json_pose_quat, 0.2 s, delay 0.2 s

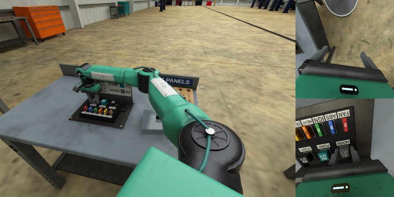R 735 -455 53, 1 0 -100, 94 34 0, 37. L 480 147 372, 0 0 -100, 0 100 0, 110. Base. Head -58 37. Camera 103 -75 576, 42 -68 -61, -85 -53 0
{"right": {"position": [0.735, -0.455, 0.053], "rotation": [0.004, 0.575, 0.818, 0.000], "gripper": 0.037}, "left": {"position": [0.480, 0.147, 0.372], "rotation": [0.001, 0.001, -1.000, -0.001], "gripper": 0.110}, "base": [0.000, 0.000, 0.000], "head": [-1.016, 0.649]}

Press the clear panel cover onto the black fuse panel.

{"right": {"position": [0.722, -0.456, 0.088], "rotation": [0.005, 0.575, 0.818, 0.001]}, "left": {"position": [0.479, 0.147, 0.372]}, "base": [0.000, 0.000, -0.001]}
